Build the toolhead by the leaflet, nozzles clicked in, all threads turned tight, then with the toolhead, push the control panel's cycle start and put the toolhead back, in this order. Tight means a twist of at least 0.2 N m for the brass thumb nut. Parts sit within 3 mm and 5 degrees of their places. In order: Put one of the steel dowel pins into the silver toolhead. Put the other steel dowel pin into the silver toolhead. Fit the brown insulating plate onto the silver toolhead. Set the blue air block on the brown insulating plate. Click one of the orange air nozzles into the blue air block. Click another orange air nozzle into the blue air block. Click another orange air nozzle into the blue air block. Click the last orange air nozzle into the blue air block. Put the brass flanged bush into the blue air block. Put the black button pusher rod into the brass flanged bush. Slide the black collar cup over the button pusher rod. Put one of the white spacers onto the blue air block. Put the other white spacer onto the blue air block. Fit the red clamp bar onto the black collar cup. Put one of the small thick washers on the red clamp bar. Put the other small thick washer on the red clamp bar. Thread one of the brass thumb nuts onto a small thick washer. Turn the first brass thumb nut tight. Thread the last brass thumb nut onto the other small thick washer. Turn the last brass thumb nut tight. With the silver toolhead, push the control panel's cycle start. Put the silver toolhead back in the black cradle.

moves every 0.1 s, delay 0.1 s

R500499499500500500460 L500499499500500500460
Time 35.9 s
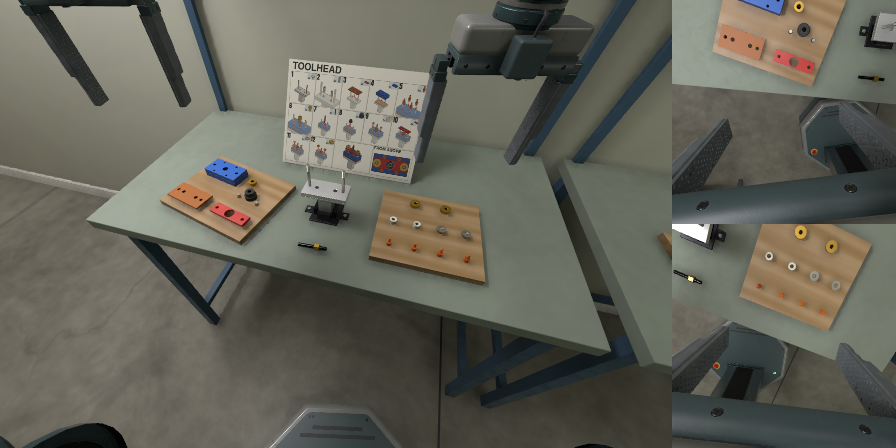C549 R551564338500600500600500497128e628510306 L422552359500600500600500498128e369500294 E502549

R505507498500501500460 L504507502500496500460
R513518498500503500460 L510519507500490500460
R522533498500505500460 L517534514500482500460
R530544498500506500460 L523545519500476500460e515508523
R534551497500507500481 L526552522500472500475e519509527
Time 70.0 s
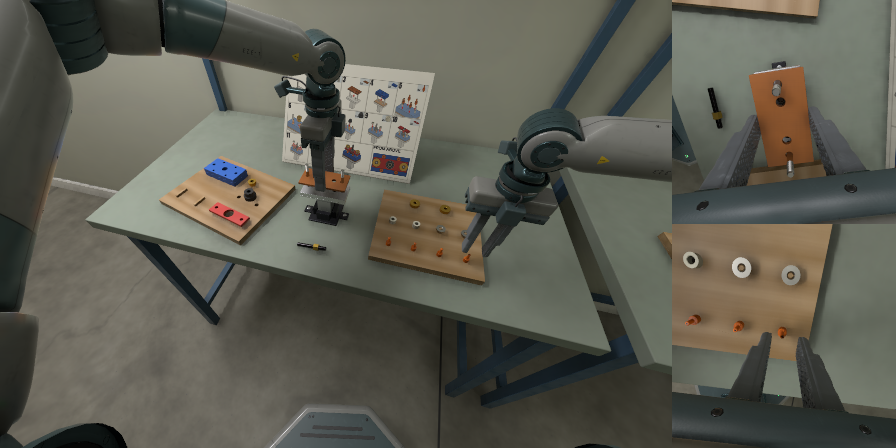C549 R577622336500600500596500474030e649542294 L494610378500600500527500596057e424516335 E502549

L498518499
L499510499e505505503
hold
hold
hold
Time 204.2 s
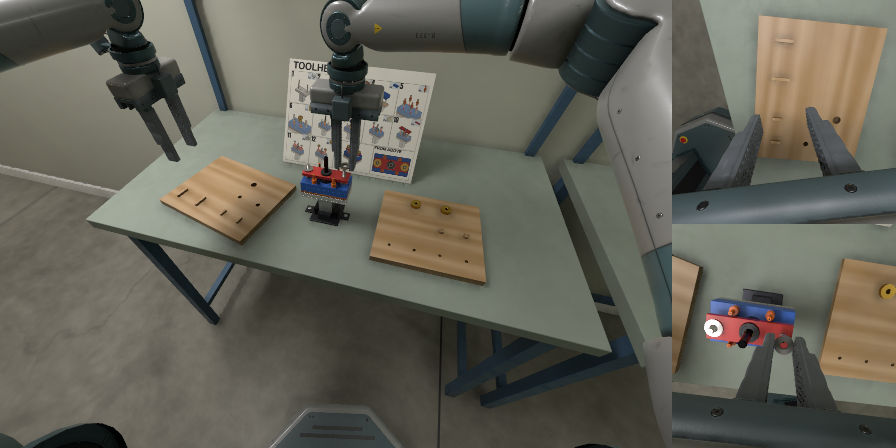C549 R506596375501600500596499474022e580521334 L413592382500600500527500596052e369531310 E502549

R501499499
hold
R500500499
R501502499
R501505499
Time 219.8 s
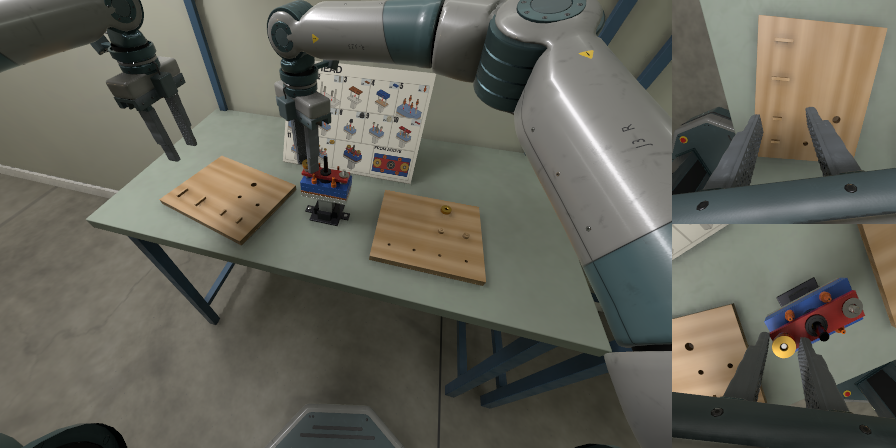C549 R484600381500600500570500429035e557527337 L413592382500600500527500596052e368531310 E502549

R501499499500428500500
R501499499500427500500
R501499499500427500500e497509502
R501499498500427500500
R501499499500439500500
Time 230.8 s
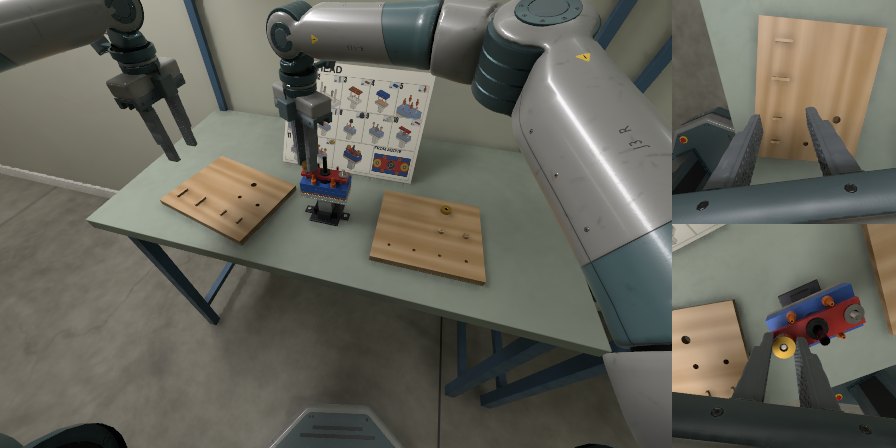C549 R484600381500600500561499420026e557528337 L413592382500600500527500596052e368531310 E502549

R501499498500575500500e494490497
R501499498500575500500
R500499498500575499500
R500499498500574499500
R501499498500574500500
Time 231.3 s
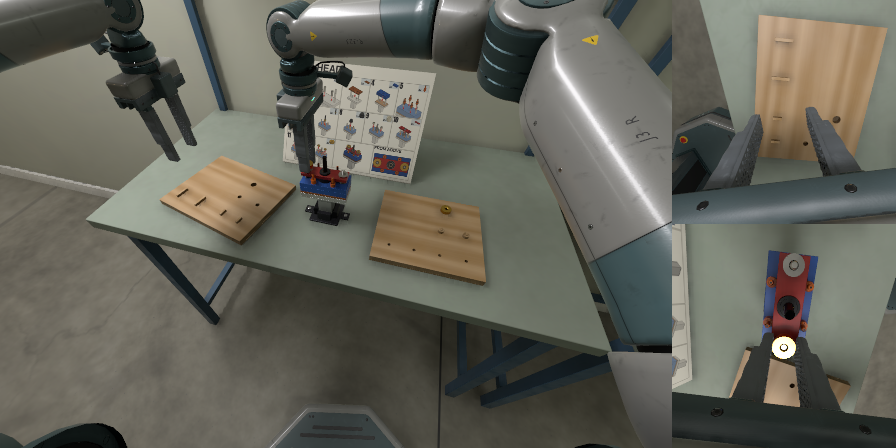C549 R484600381500600500462500407026e556523336 L413592382500600500527500596052e368531310 E502549

R501499499501575500500
R501499499501575500500
R501499499500575500500e489488496
R501499499500574500500
R501499499500574500500
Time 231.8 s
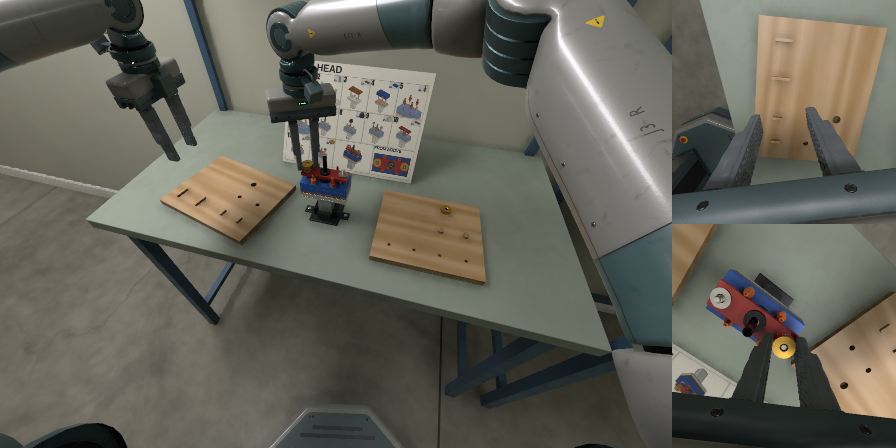C549 R484600381500600500401500486026e554518334 L413592382500600500527500596052e368531310 E502549

R501499499501575499500
R501499499500575499500
R501499499500575499500
R502499499500574499500
R502499499500574499500
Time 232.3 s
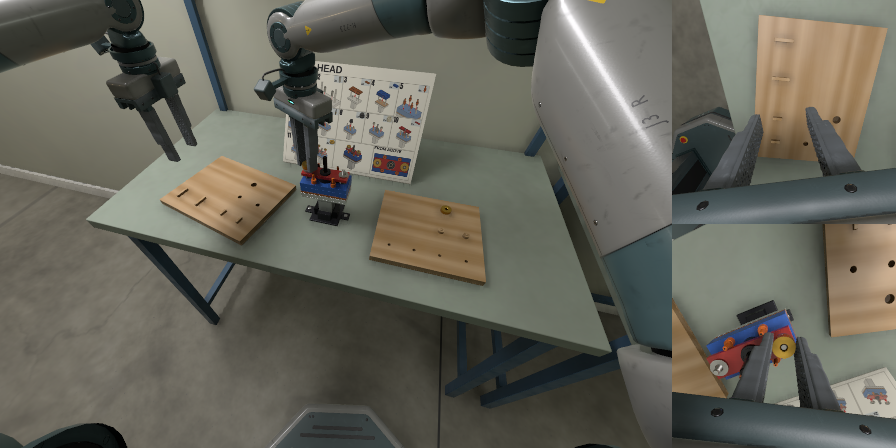C549 R484600381500600500430500571026e551512332 L413592382500600500527500596052e368531310 E502549

R502499498500575499500
R501499498500571500500
R501499498500552500500
R501499499500529500500
hold
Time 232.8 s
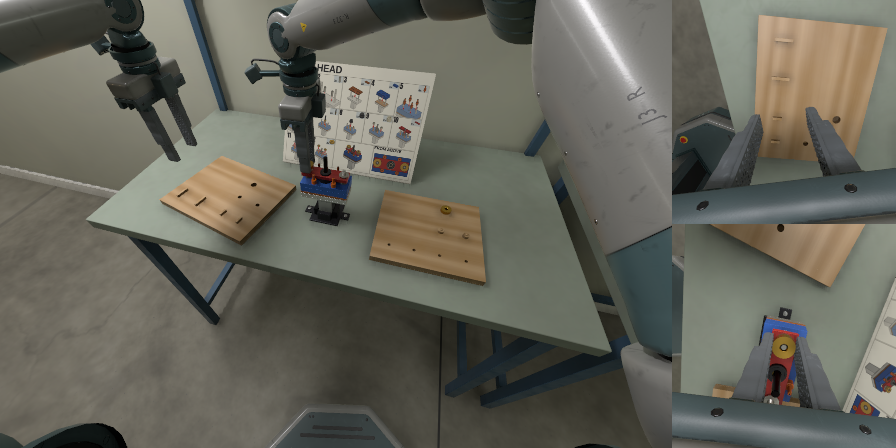C549 R484600381500600500524500597026e546506328 L413592382500600500527500596052e368531310 E502549

hold
hold
hold
R501499498500500500510
R501499498500500500509
hold
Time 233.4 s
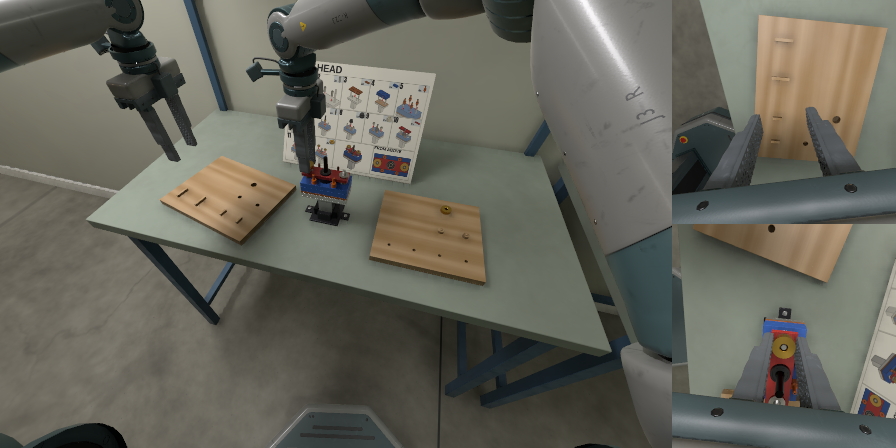C549 R484600381500600500529500596033e546506328 L413592382500600500527500596052e368531310 E502549

R501499499
R501499499500488500500
R501499499500466500500e502510505
R501499499500444500500
R501499499500432500500
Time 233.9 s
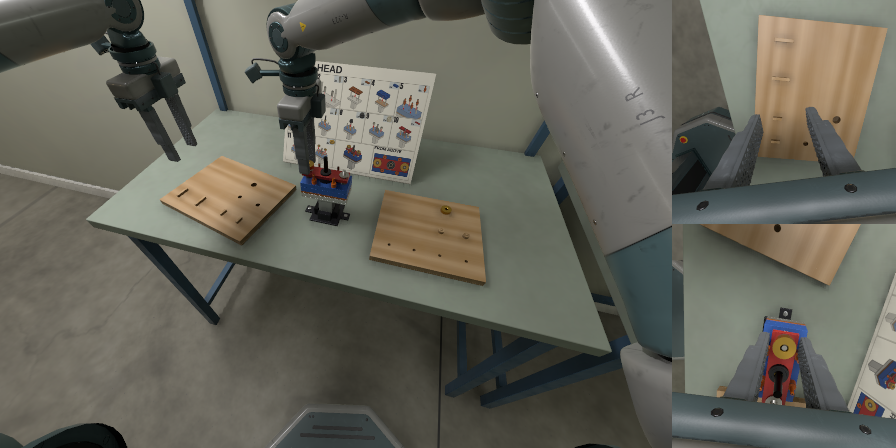C549 R484600381500600500518500598035e546506328 L413592382500600500527500596052e369531310 E502549

R501499499500427501500
R502499499500426501500
R501499499500425501500
R501499499500425501500
R501499498500425500500
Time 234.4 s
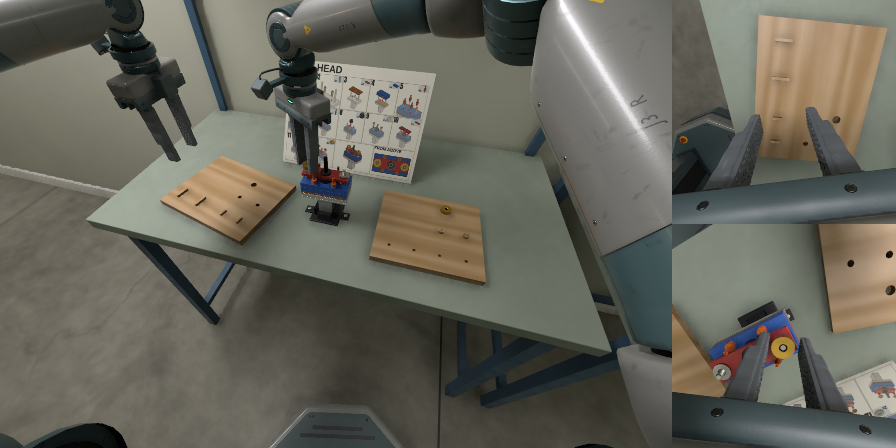C549 R484600381500600500428500569035e551512332 L413592382500600500527500596052e368531310 E502549

R501499498500426500500e504516506
R501498499500426500500
R501499499500426501500
R501499499500425501500
R501499499500425501500
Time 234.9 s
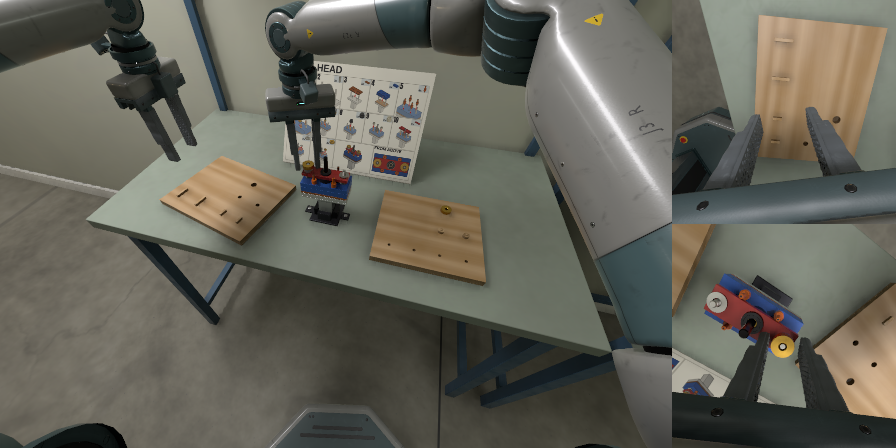C549 R484600381501600500401501483035e554518334 L413592382500600500527500596052e368531310 E502549

R501499498500425500500
R501499499500426500500
R501499498499426500500
R501499499499426500500e499513503
R502499499499425500500
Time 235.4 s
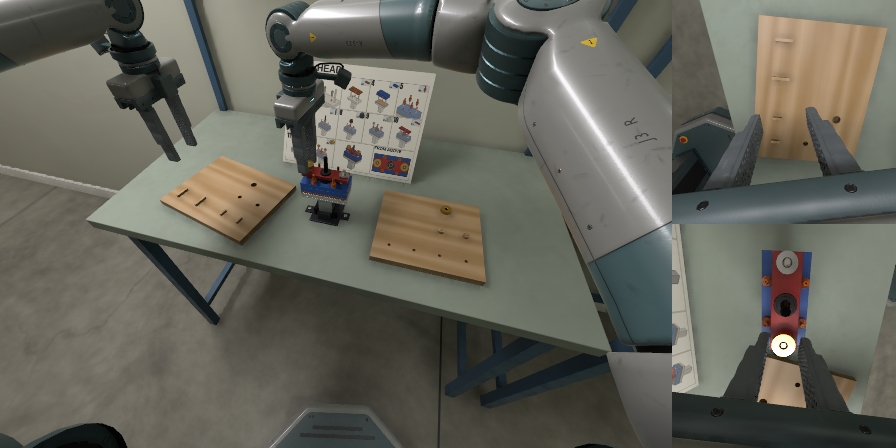C549 R484600381500600500475500403035e556524336 L413592382500600500527500596052e368531310 E502549

R501499499500425501500
R501499499500425501500
R501499498500425501500
R501499498500425500500
R501498498500425500500
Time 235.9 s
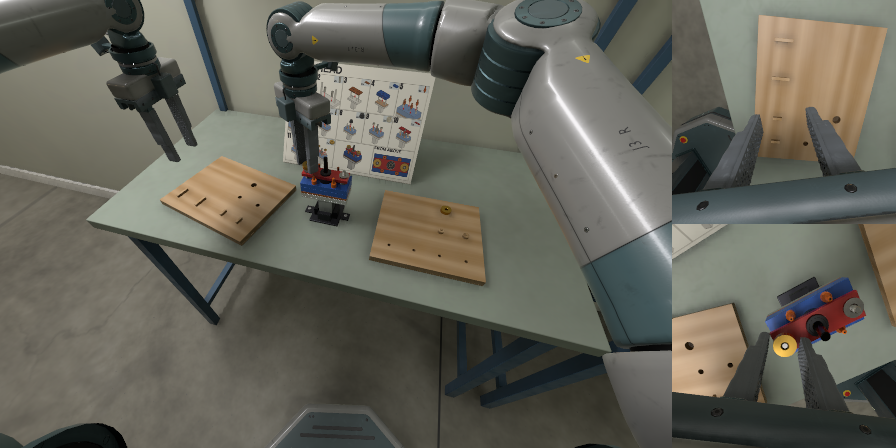C549 R484600381500600500571500429035e557529337 L413592382500600500527500596052e368531310 E502549

R501499499500426500500e496510502
R501499499500426500500
R501499499500426500500
R501499499500425500500
R501499498500437500500
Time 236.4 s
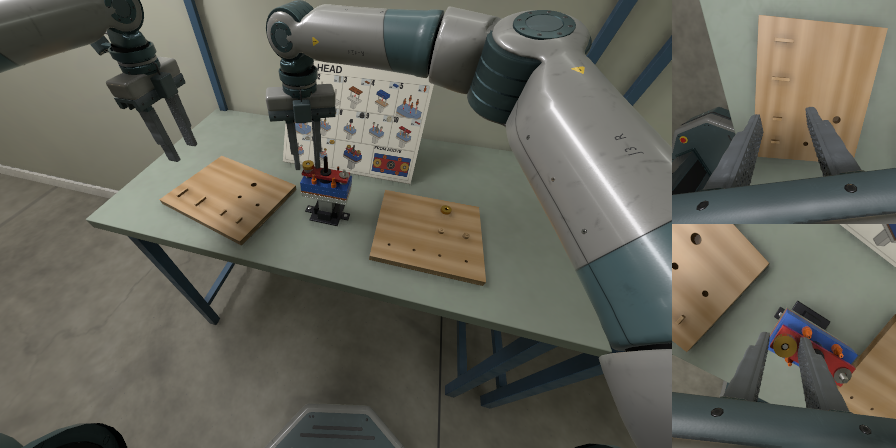C549 R484600381500600500599500515035e558532338 L413592382500600500527500596052e368531310 E502549

R502499499500460500500
R501499499500481500500
R501499499
hold
hold
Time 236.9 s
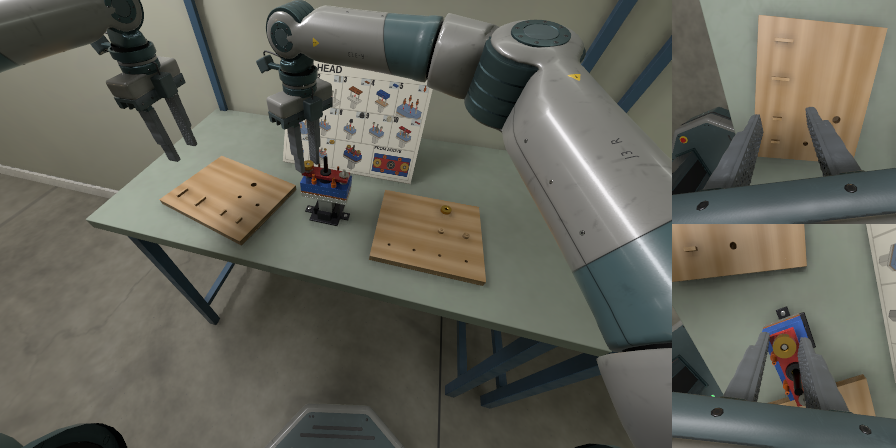C549 R484600381500600500569500572035e558534338 L413592382500600500527500596052e368531310 E502549

R501499498500500500465
hold
hold
hold
R501499499500504500500
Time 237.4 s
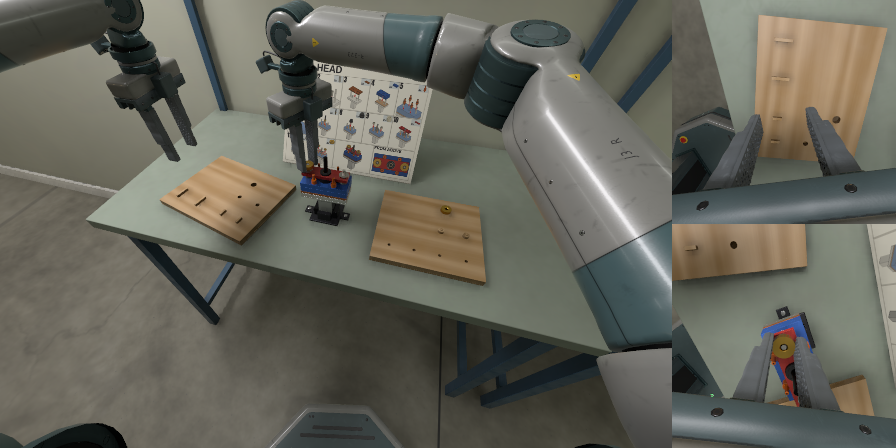C549 R484600381500600500568500573025e558534338 L413592382500600500527500596052e368531310 E502549

R501499499500523500500
R501499499500546500500e496495499
R501499498501564500500
R501499498501571500500
R501499498500573500500
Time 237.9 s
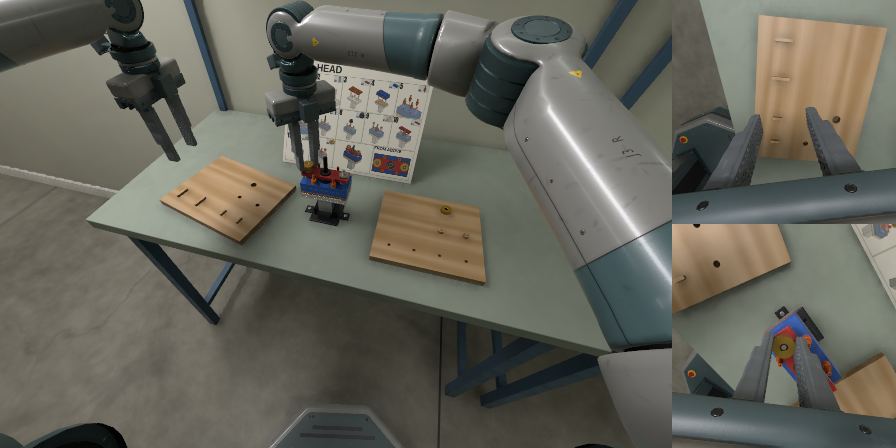C549 R484600381500600500591500542025e558533338 L413592382500600500527500596052e368531310 E502549

R501499499500574500500
R501499499500575500500
R501499498500575499500
R501499498500575500500e494491498
R500499498500575500500
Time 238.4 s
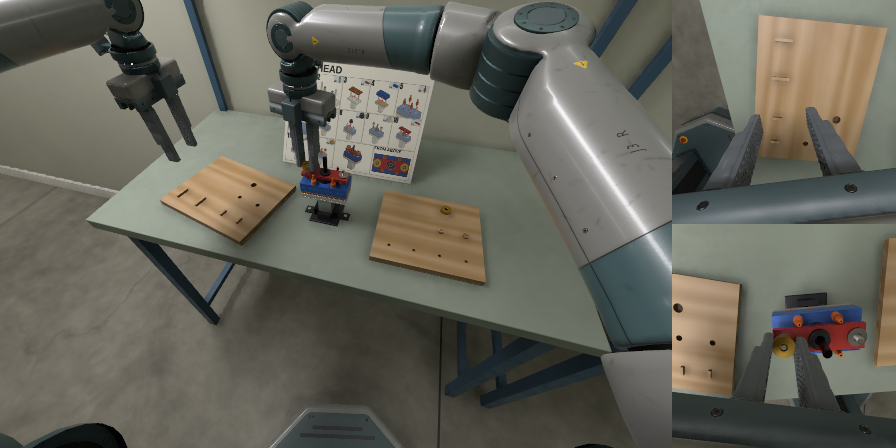C549 R484600381500600500588500453025e557530337 L413592382500600500527500596052e368531310 E502549

R501499498500575500500
R501499498500575500500
R501499498500575500500
R501499498500574500500
R500499498500574500500e492490497
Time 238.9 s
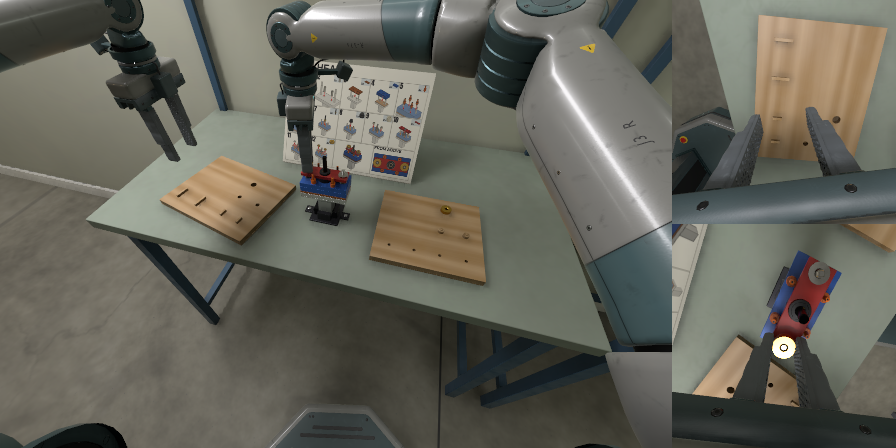C549 R484600381500600500493500400025e557525336 L413592382500600500527500596052e368531310 E502549

R500499498500574500500
R501499499500575500500
R501499499500575500500
R501499499500575500500
R501499499501575500500
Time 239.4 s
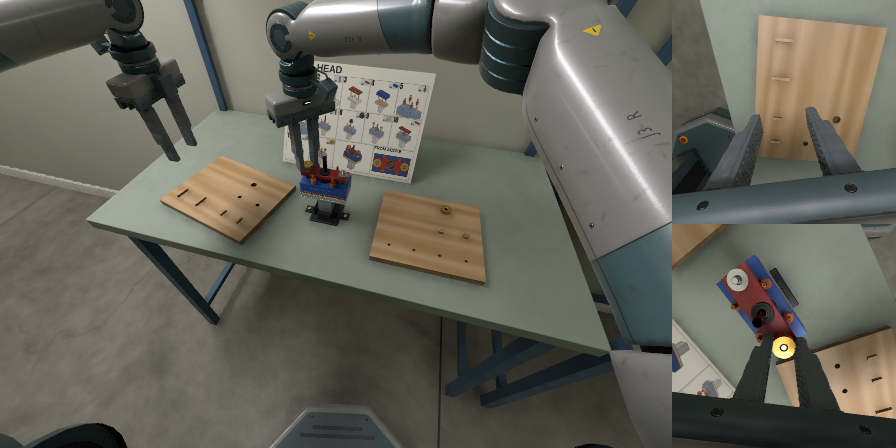C549 R484600381500600500416500446025e555520335 L413592382500600500527500596052e368531310 E502549

R501499499501575500500e489485494
R501499499500575499500
R501499499500575499500
R501499499500575499500
R502499499500574499500
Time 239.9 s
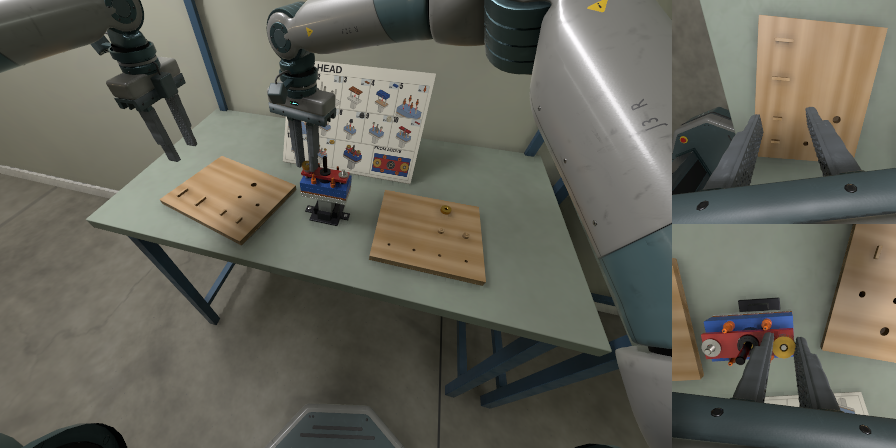C549 R484600381500600500416500555025e552514332 L413592382500600500527500596052e368531310 E502549

R502499499500574499500
R502499499500574499500
R501499499500571499500
R501499499500552500500
hold
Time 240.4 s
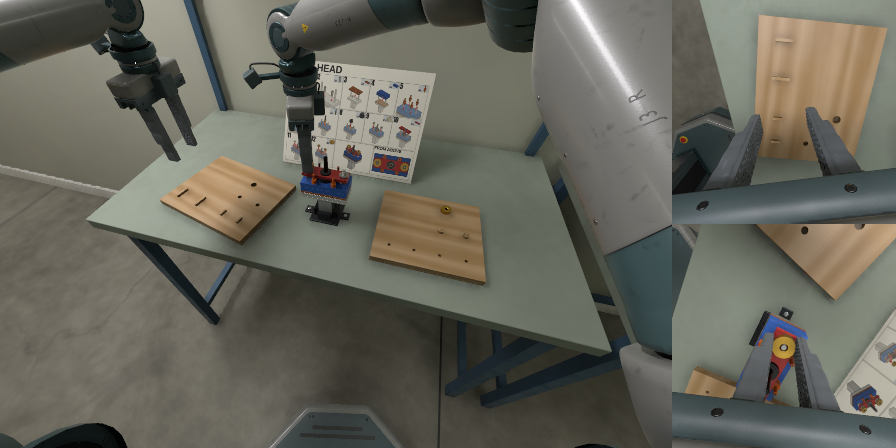C549 R484600381500600500504500600025e547507329 L413592382500600500527500596052e368531310 E502549

hold
R501499498500503500500
hold
hold
hold
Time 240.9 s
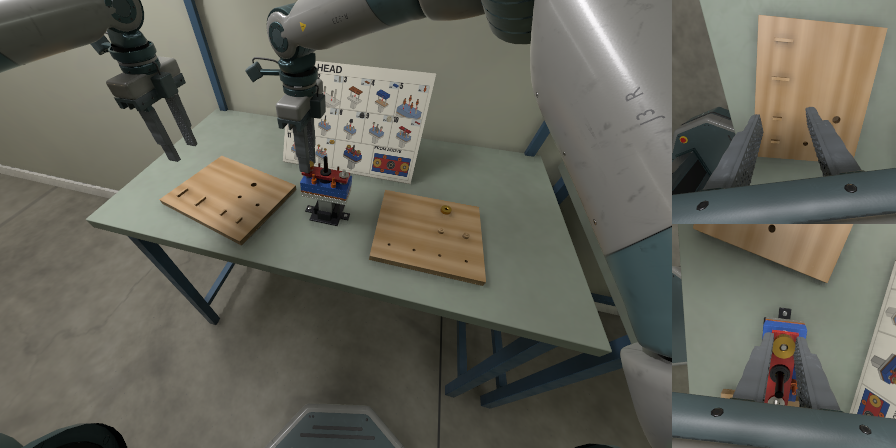C549 R484600381500600500529500596025e546506328 L413592382500600500527500596052e369531310 E502549

hold
R501499498500500500510
hold
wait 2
R501499499500497500500
R501499499500479500500
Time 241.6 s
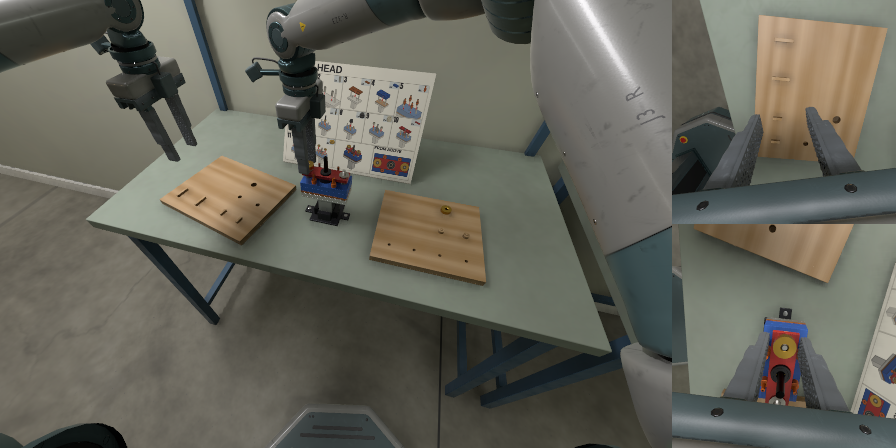C549 R484600381500600500529500596035e546506328 L413592382500600500527500596052e369531310 E502549

R501499499500458500500
R502498499500442501500
R502498499500435501500
R502499499500433501500
R501499499500432500500
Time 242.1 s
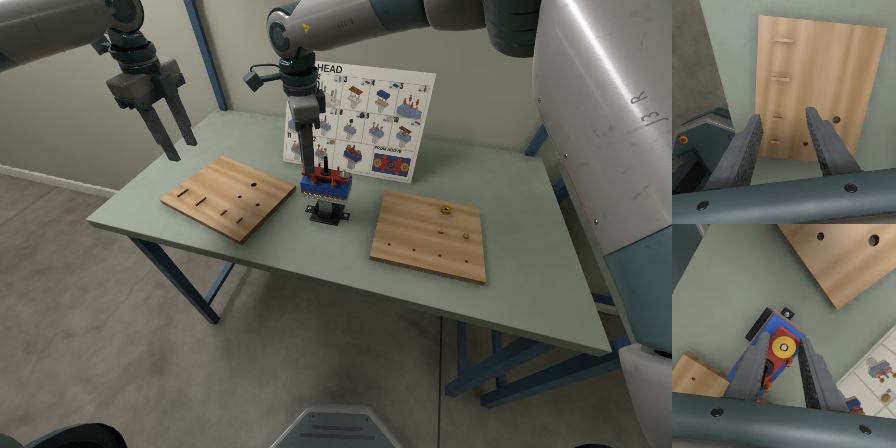C549 R484600381500600500467500594035e549509330 L413592382500600500527500596052e369531310 E502549

R501499499500431500500e505516507
R501499499500431500500
R501499499500431501500
R501499498500432501500
R502498499500432501500
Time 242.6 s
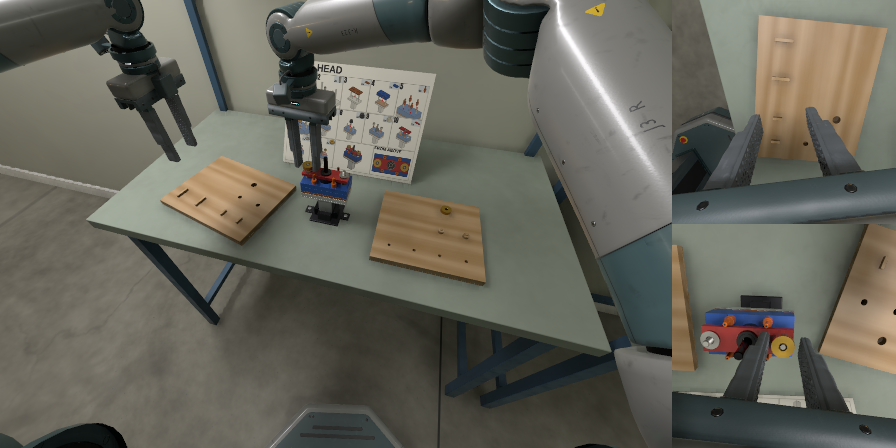C549 R484600381500600500404501527035e552515333 L413592382500600500527500596052e369531310 E502549

R501499499500432501500
R501499499500431500500
R501499498500431500500
R502499498500431500500
R502498499500432500500e500513504
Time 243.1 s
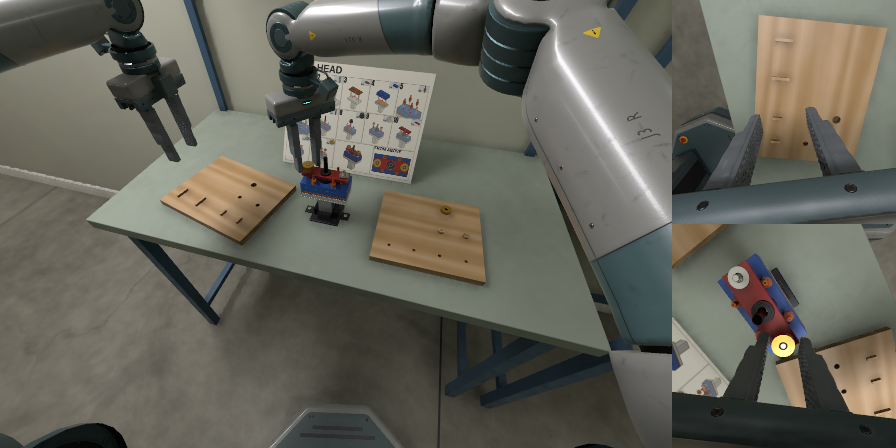C549 R484600381500600500422500437035e555521335 L413592382500600500527500596052e368531310 E502549

R501499499499432500500
R501498499500432500500
R501499498499431501500
R501499499500431501500
R501499499499431501500
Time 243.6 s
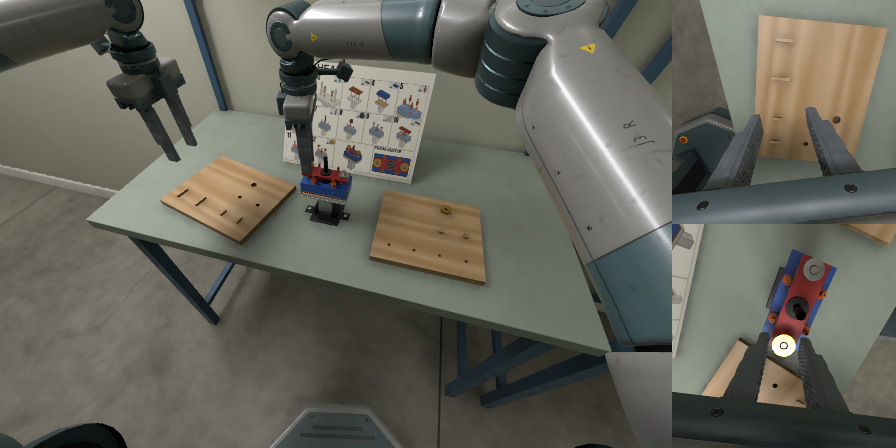C549 R484600381500600500506500400035e557525336 L413592382500600500527500596052e369531310 E502549

R501499499500435500500e497509502
R501499498500453500500
hold
R501498498500490500500
hold
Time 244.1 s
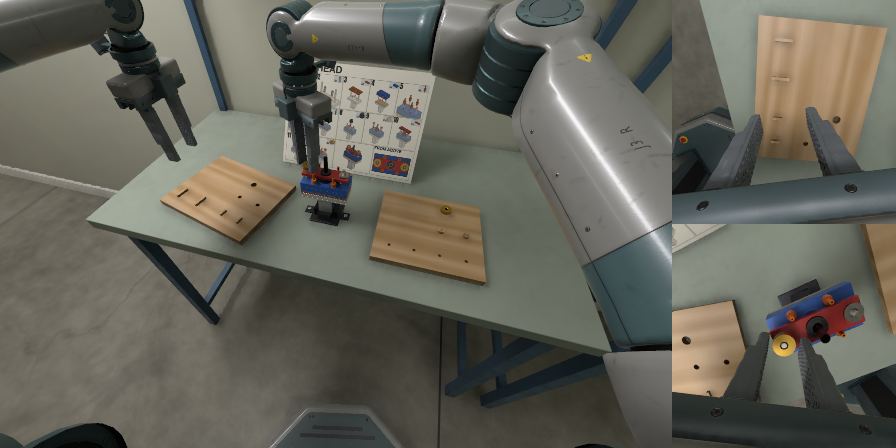C549 R484600381500600500568500427035e557528337 L413592382500600500527500596052e368531310 E502549

hold
hold
R501499499500500500465
hold
hold
hold
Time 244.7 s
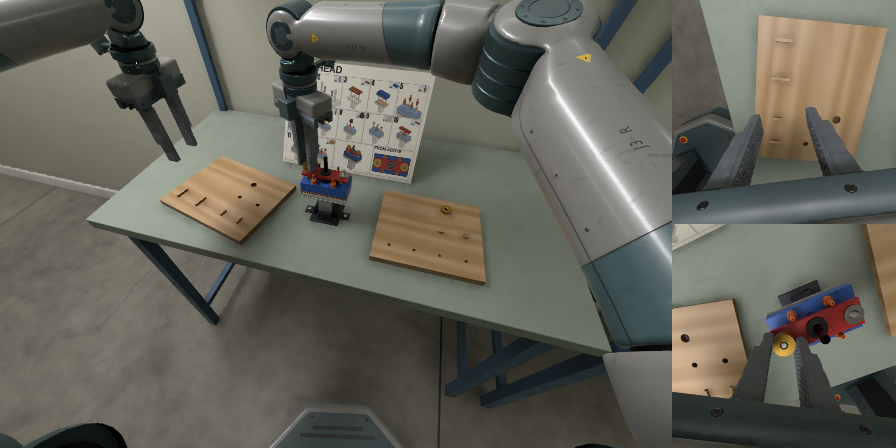C549 R484600381501600500569499428026e557528337 L413592382500600500527500596052e368531310 E502549

R501499499500512500500
R501499499500534500500
R501499498500555500500
R501499498501567500500
R501499498501571500500
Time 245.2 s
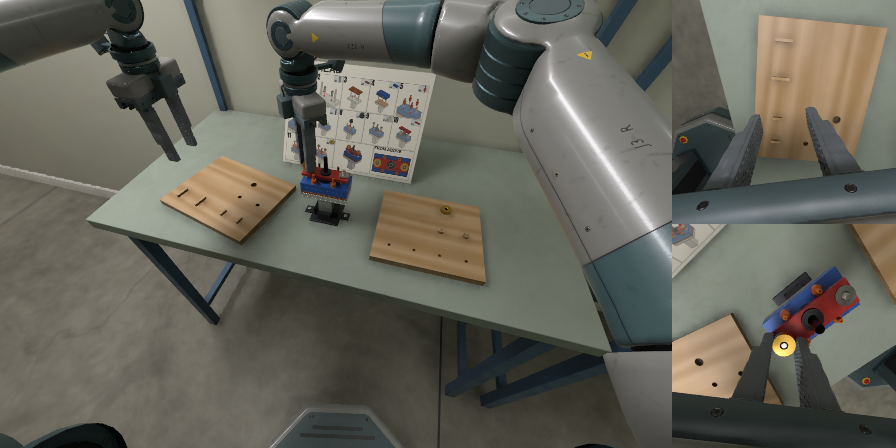C549 R484600381500600499547499412026e557527337 L413592382500600500527500596052e368531310 E502549

R501499498500572499500
R501499499500573500500e493490497
R501499499500573500500
R501499499501573500500
R501499498501573499500
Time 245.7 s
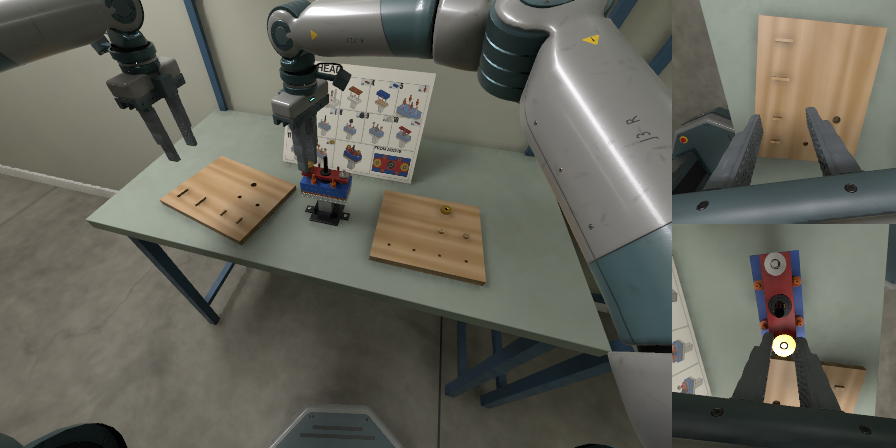C549 R484600381500600499442499418026e556523336 L413592382500600500527500596052e368531310 E502549

R501499498501573499500
R501499499500573499500
R501499499500573499500e490487494
R502499499500574500500
R501499498501574499500
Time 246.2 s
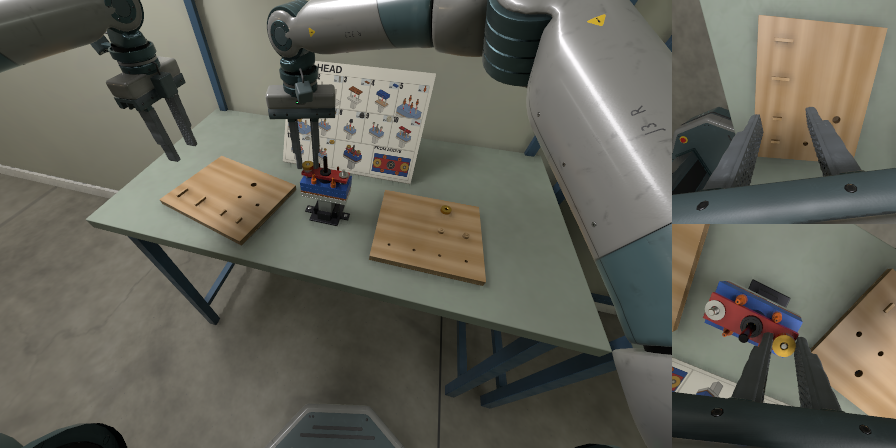C549 R484600381500600499400500506027e554518334 L413592382500600500527500596052e368531310 E502549

R501499499501574499500
R501498499500573499500
R501499499500574500500
R502498499500574500500
R502498498501574500500
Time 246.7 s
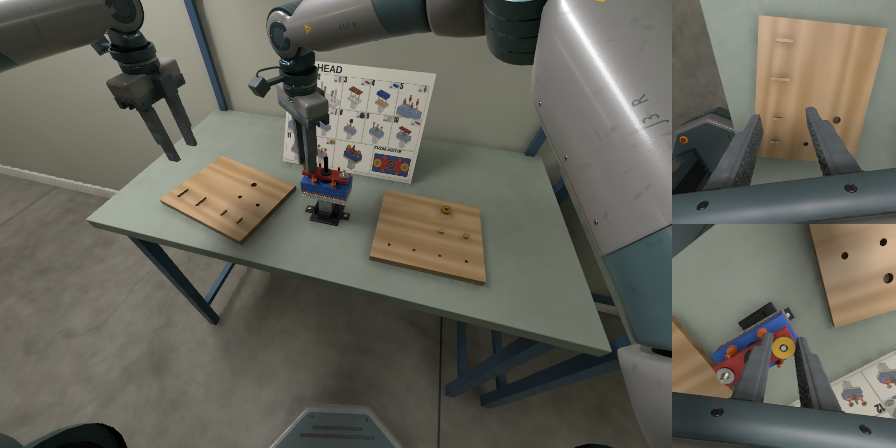C549 R484600381500600500444500583027e551511331 L413592382500600500527500596052e369531310 E502549

R502498498500561500500
R502498497500540500500
hold
hold
hold
